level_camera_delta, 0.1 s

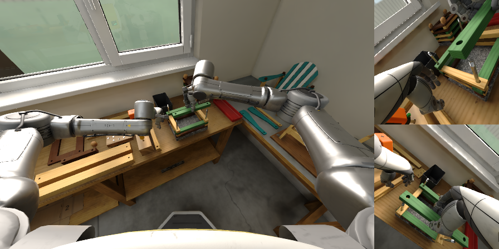R 20 456 515, 10 98 -18, -47 20 86, 19, tips 15 32 134, 25 67 135, 7 67 135, -11 65 130. L -158 553 489, 0 100 0, -1 0 -100, 36, tips 14 -25 134, 25 -77 135, 6 -77 135, -11 -77 131. Base. Head 0 49. Camera 673, 0 75 66, 100 0 0

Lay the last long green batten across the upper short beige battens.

R500501499500500500485t493528489i498484494m499491496r500495498 L500500500500500500499t500500500i500500500m500500500 B500500500 E499500
